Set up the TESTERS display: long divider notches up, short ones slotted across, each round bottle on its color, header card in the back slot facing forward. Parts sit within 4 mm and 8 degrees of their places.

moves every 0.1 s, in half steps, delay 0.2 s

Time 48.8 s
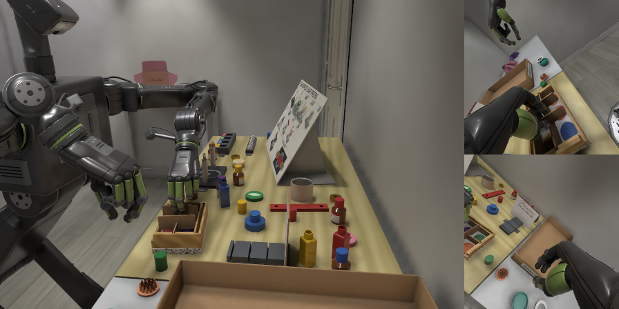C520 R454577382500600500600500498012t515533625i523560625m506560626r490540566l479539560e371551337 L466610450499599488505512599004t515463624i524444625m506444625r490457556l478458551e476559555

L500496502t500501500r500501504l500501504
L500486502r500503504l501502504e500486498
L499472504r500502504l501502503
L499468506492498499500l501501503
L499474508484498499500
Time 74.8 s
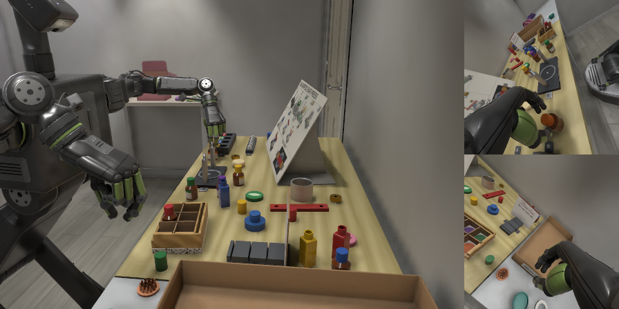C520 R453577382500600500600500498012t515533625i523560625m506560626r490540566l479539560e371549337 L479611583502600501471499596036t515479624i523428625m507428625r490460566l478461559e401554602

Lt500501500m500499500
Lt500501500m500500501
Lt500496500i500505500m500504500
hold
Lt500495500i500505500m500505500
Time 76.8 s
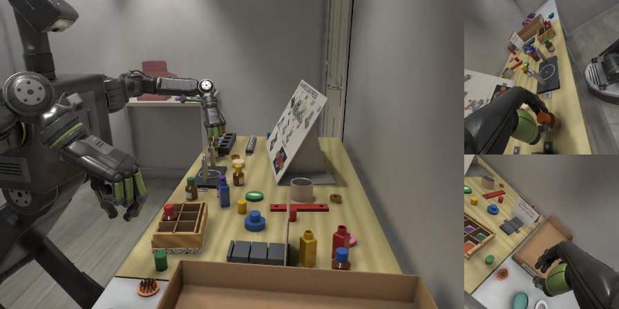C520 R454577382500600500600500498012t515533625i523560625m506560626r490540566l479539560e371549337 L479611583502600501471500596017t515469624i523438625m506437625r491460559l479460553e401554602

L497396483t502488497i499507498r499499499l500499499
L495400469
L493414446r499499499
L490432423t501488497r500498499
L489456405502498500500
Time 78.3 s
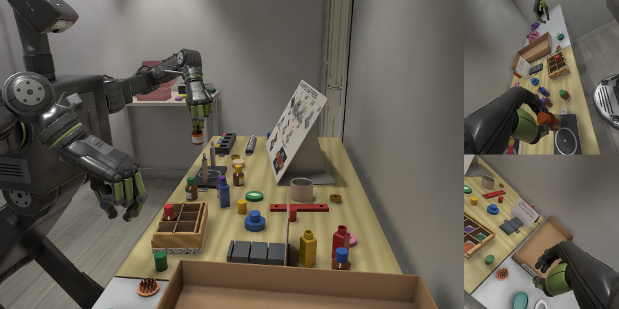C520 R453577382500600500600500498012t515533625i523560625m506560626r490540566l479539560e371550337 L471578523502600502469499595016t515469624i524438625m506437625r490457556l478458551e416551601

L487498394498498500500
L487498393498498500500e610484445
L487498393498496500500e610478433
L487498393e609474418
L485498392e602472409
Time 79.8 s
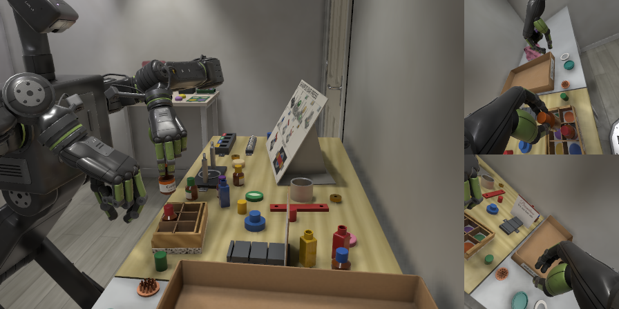C520 R454578382500600500600500498012t515533625i523560625m506560626r490540566l479539560e371550337 L461581441501600501465499594016t515469624i524438625m506437625r490457556l478458551e481538535

L496560485e505530483
L498542498
L499520504
L499504504
hold
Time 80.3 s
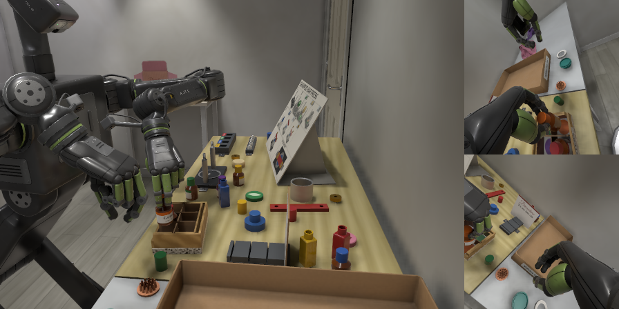C520 R454577382500600500600500498012t515533625i523560625m506560626r490540566l479539560e371550337 L459597432502600501465500594016t515469624i524438625m506437625r490457556l478458551e483546524

hold
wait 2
L497498506
hold
hold
L499496504
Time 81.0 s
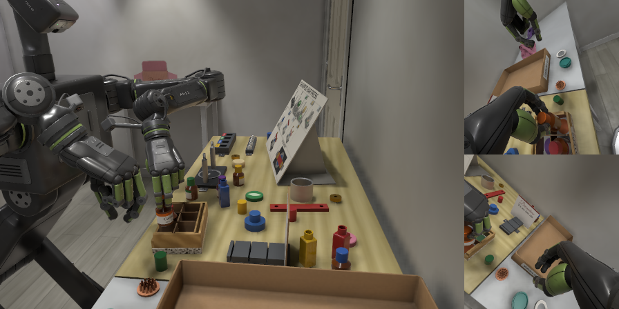C520 R454578382500600500600500498012t515533625i523560625m506560626r490540566l479539560e371550337 L459597432502600501465500594016t515469624i524438625m506437625r490457556l478458551e483547525

hold
hold
L497502504498500502500
L499508504495500505500
L499518504
L500526502
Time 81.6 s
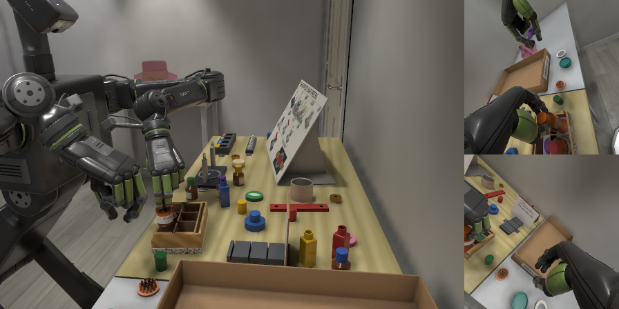C520 R454578382500600500600500498012t515533625i523560625m506560626r490540566l479539560e371550337 L459598432501600500465500594016t515469624i524438625m506437625r490457556l478458551e483547526

L498534502
L498538502
L498534502
L500524502t501490497m500504499
L500512502t500496499i500503499m500502499
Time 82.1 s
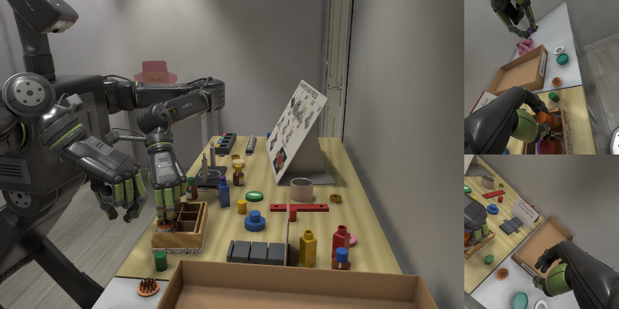C520 R454578382500600500600500498012t515533625i523560625m506560626r490540566l479539560e371550337 L459607433499600499465501594016t515469624i524438625m506437625r490457556l478458551e483554527

Lt500501500i500499500m500499500
Lt500503500i500497500m500497500
Lt500504500i500495500m500495500
Lt500506500i500493500m500494500r500502504l500502502
Lt500504500i500495500m500496500r500501503l501503503
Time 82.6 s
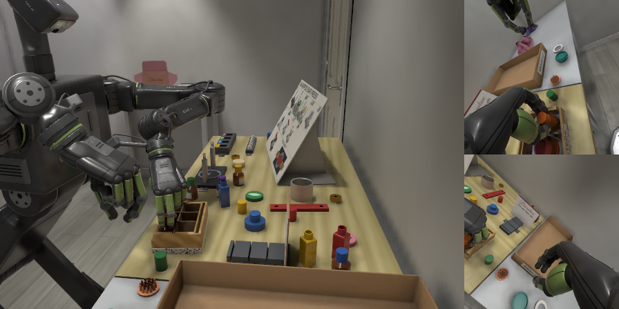C520 R454577382500600500600500498012t515533625i523560625m506560626r490540566l479539560e371550337 L459609432499600499465501594021t514472624i524436625m506435625r490457556l478458551e483556527

Lr500502507l501502505
Lr500500504
Lt501500500r500500504l500500503
Lr500500502
Lr500500502l500500502
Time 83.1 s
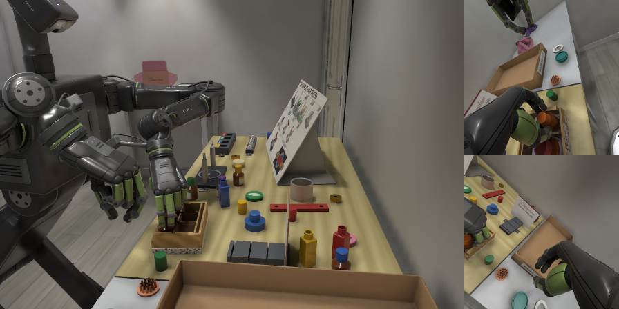C520 R454577382500600500600500498012t515533625i523560625m506560626r490540566l479539560e371550337 L459609432499600499465501594031t514476624i524430625m506430625r490459562l479461556e483556527

hold
Lt500503500i500498500m500498500r500501501l500500502
L499484504r500501501
L499466506m500498500r500501501
L501456529500504500500
L504456560500508500500e493466568
L510468589500512500500e482472598
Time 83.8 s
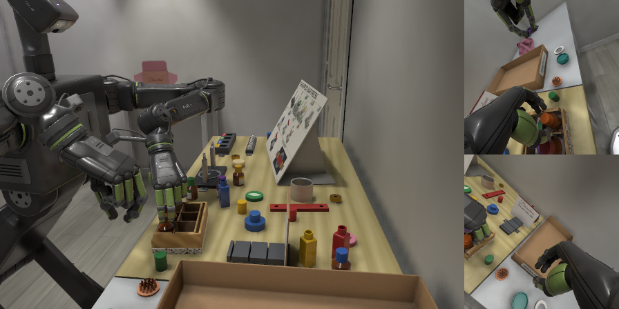C520 R454578382500600500600500498012t515533625i523560625m506560626r490540566l479539560e371550337 L459605433499600499465501594036t515479624i524428626m506428625r490460566l478461560e483554527

L511482603500514498500e471486617
L510494609500516498500e457498625
L511496607502516498500e446496621
L513500607502516500500e432498617
L511500607502516500500
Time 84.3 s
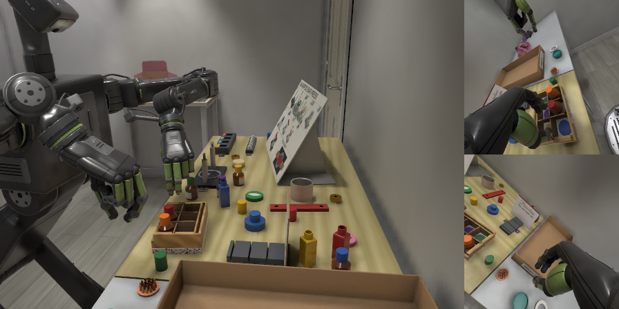C520 R454577382500600500600500498012t515533625i523560625m506560626r490540566l479539560e371549337 L462599458501600498477502597036t515479624i524428626m506428625r490460566l478461560e477549553

L511500609502518498500
L511506607502518498500
L510514599502516500500
L510522587502514500500
L507530558
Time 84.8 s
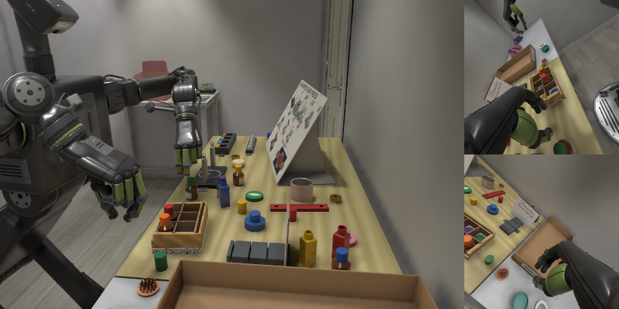C520 R454577382500600500600500498012t515533625i523560625m506560626r490540566l479539560e371550337 L466600486501600499491501600036t515479624i524428626m506428625r490460566l478461560e455550583

L503530529500504498500
L502522511
L502508502502502500500
hold
L500498500500500500500
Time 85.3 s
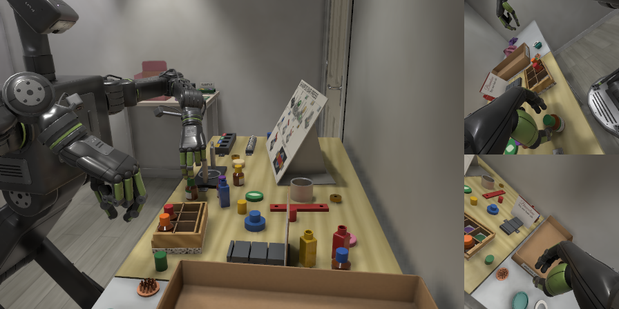C520 R454577382500600500600500498012t515533625i523560625m506560626r490540566l479539560e371550337 L467607497502600499496501600036t515479624i524428626m506428625r490460566l478461560e442553592

hold
hold
L500504498
L501510496
L500516498
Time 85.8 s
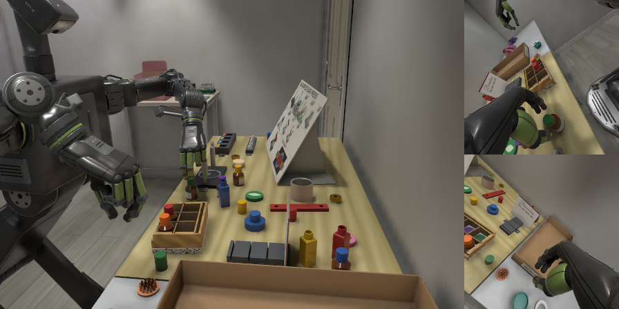C520 R454577382500600500600500498012t515533625i523560625m506560626r490540566l479539560e371550337 L467607497502600499496501600036t515479624i524428626m506428625r490460566l478461560e442553592

L500518500t500497500i500503500m500503500
L500520500t500496500i500502500m500501500
L500518500t500498500i500502500m500502500
L500510500t500497500i500502500
L500504500t500500501i500501500
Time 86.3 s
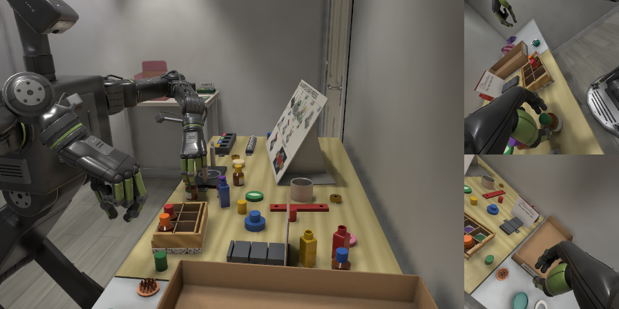C520 R454577382500600500600500498012t515533625i523560625m506560626r490540566l479539560e371550337 L467611497502600500497501600032t515477624i524430626m506429625r490460566l478461560e443554591

Lt500500501
Lt500497500i500504500m500503500
Lt500493499i500505500m500504500
Li500506500m500504500
Lt500495500i500506500m500504500
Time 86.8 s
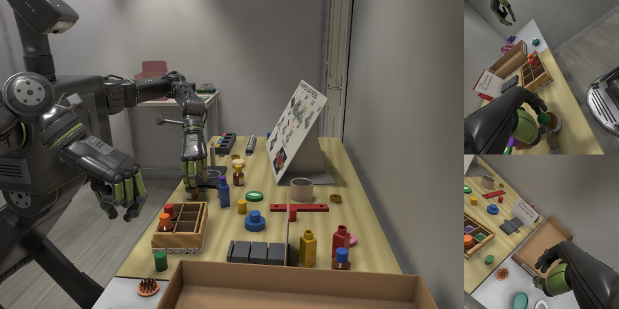C520 R454577382500600500600500498012t515533625i523560625m506560626r490540566l479539560e371550337 L467613496502600499496501600026t515474625i524433626m506432625r490460566l478461560e443555591

Lt500501500i500501500m500504500
Lm500504500
Lm500505500
Lt500496499i499503499m500500499
Lt501490498i499506499m500501499r500500499l501500498
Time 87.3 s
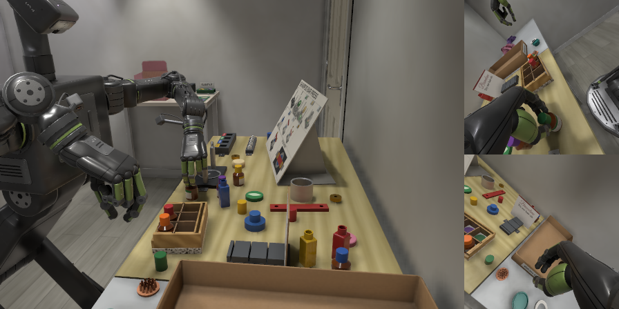C520 R454577382500600500600500498012t515533625i523560625m506560626r490540566l479539560e371550337 L467613496502600499496501600020t515472625i524437626m506437625r490460566l478461560e443555591

Lt500492498i500504499m500500499r500500497
Lt501492498i500504499m500502499l501500497
Lt501491498i499505499m500503499r500500497
Li499506498m500504499r500500497l501500497
Lr500500497
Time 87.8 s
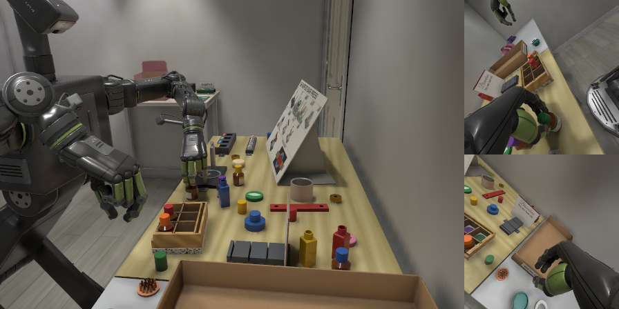C520 R454577382500600500600500498012t515533625i523560625m506560626r490540566l479539560e371550337 L467613496502600499496501600017t515470624i524438626m506437625r490460563l479461557e443555591

Lr500500497l500499498
Lr500500497l500500498
hold
L498498500r500499498l500499498
L498498498
hold
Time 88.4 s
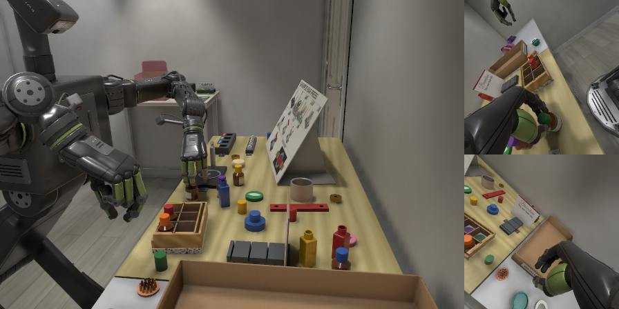C520 R454577382500600500600500498012t515533625i523560625m506560626r490540566l479539560e371550337 L467613496502600499496501600017t515470624i524439625m506438625r491460558l479461553e443555591

Lr499499499l500499499
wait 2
L500480500r500498499
L500458500
L499432492e506480499
L499414480e518476489
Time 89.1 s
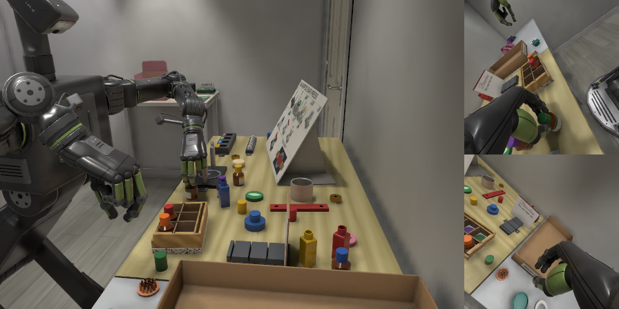C520 R454577382500600500600500498012t515533625i523560625m506560626r490540566l479539560e371550337 L467612496502600499497501600017t515470624i524439625m506438625r490458556l478459551e444554591

L501414456500498498500t501489497l500499500e546472469
L503426432500494500500t502488497i498506498m500504498e569470449
L506446412500494500500t502487496i498507498m500505498e584470431
L506470402500494500500e587474415
L505486395500494500500e582472406
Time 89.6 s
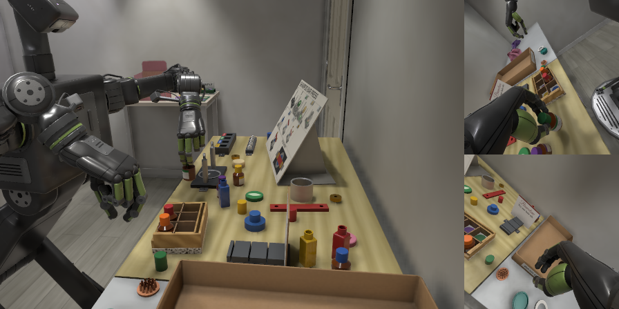C520 R453577382500600500600500498012t515533625i523560625m506560626r490540566l479539560e371550337 L468592487502600499495501600016t515470624i524438625m506438625r490457556l478458551e452548585

L505494395498492500500t501488497
L505498395498492500500
L505500395498494500500
L505504395498494500500
L504508401498492500500
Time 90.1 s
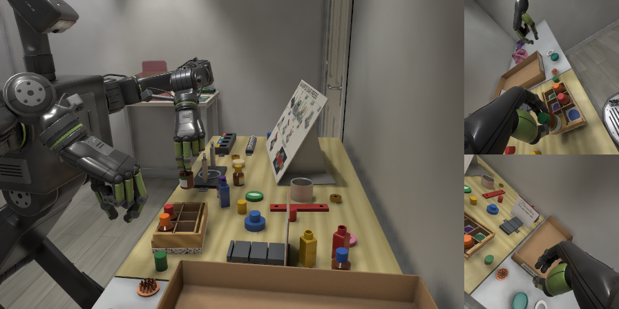C520 R454577382500600500600500498012t515533625i523560625m506560626r490540566l479539560e371550337 L470588459502600500489500599016t515469624i524438626m506438625r490457556l478458551e473541559

L504520414
L503532430498496498500e516510426
L503538458498496498500e509514455
L501532484e505516483
L500520500t501490497i499507498m500504498
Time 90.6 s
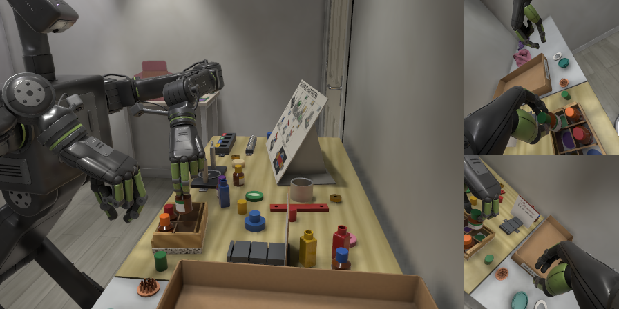C520 R454578382500600500600500498012t515533625i523560625m506560626r490540566l479539560e371550337 L471593434502600500484500599016t515469624i524438626m506438625r490457556l478458551e482542533

Lt500492498i499506498m500503499
hold
L500498502
hold
L501502504500500502500
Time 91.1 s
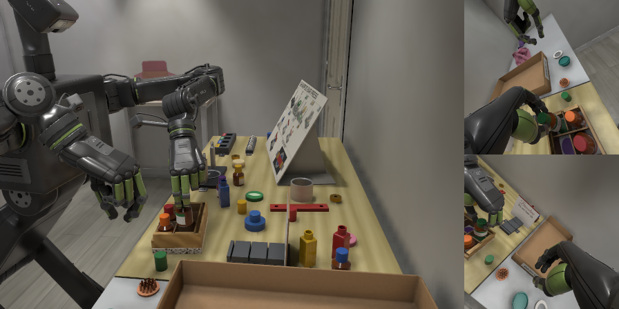C520 R454577382500600500600500498012t515533625i523560625m506560626r490540566l479539560e371549337 L471597432502600500483501599017t515470624i524438625m506438625r490457556l478458551e482544531

L501508504499500504500
L499518504
L497528504
L500536502
L500538502
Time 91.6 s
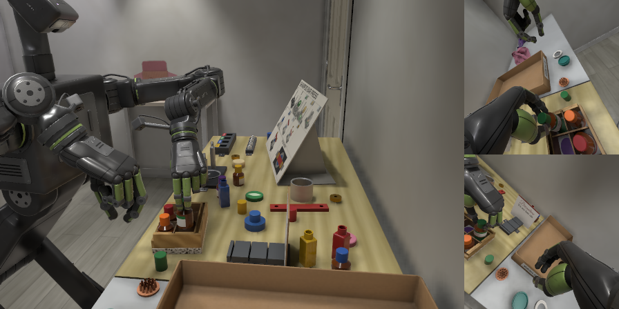C520 R454577382500600500600500498012t515533625i523560625m506560626r490540566l479539560e371550337 L472599432501600499483501599017t514470624i524438625m506438625r490457556l478458551e482546531

L498532502
L498522502t501493498i500504499m500502499
Lt500498500i500501500m500501500
L500500502t500501500i500499500m500499500
Lt500503500i499497500m500497500
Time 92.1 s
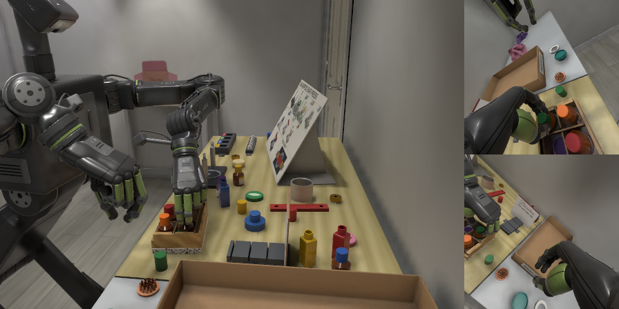C520 R454578382500600500600500498012t515533625i523560625m506560626r490540566l479539560e371550337 L471609432500600500483500599017t514470624i524438625m506438625r490457556l478458551e483551531

Lt500505500i500495500m500495500
Lt500506500i500493500m500493500r500502504l501502503
Lt501503500i500495500m500496500r500501504l500501503
Lr500502507l500501504
Lr500501504l500501502
